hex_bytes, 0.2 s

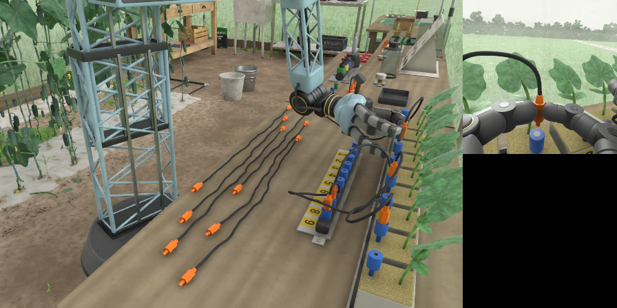R 414 345 818, 69 4 -72, -72 0 -69, 5, tips 0 -16 158, 30 95 176, 0 12 161, -30 95 175. Base. Camera 495, 0 45 89, 100 -1 0

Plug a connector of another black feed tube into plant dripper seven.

7D58037F6800800800FFF800800800800800800800800800800800800800800800
